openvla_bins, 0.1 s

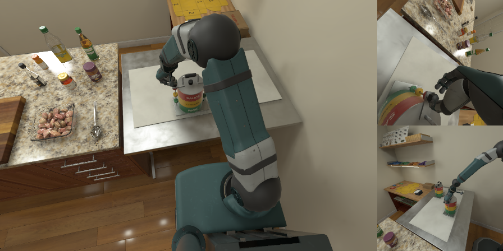R -87 -220 892, 42 21 88, -88 -15 45, 28, tips 15 25 124, 24 68 125, 6 68 125. Base. Head -4 62. Camera 934, 0 -47 -88

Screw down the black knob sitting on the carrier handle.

129 129 127 127 126 92 76 128 128 128 128 128 128 128 128 128 128 128 128 128 128
